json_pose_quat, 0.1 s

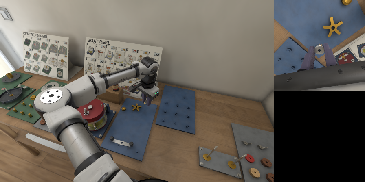R 718 124 79, 1 0 -100, 47 88 0, 24. Base. Head 18 43. Camera 249 26 602, 70 23 -68, 31 -95 0
{"arm": {"position": [0.718, 0.124, 0.079], "rotation": [0.004, 0.244, 0.970, -0.001], "gripper": 0.024}, "base": [0.000, 0.000, 0.000], "head": [0.315, 0.749]}

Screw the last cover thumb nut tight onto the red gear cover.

{"arm": {"position": [0.710, 0.135, 0.101], "rotation": [0.000, 0.098, 0.995, -0.002], "gripper": 0.000}, "head": [0.313, 0.750]}
